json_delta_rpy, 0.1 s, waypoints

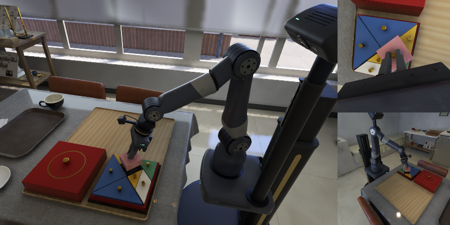R 471 173 872, 36 16 -92, 41 -91 1, 13. Base. Camera 246 721 1496, 12 -80 -58, -98 -18 4

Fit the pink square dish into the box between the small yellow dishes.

{"arm": {"position": {"x": 0.4, "y": -0.6, "z": -13.2}, "rotation": {"roll": 0.1, "pitch": -0.1, "yaw": -0.6}, "grip": 0.00}, "base": {"forward": 0.4, "left": -0.1, "turn_left": 0.0}}
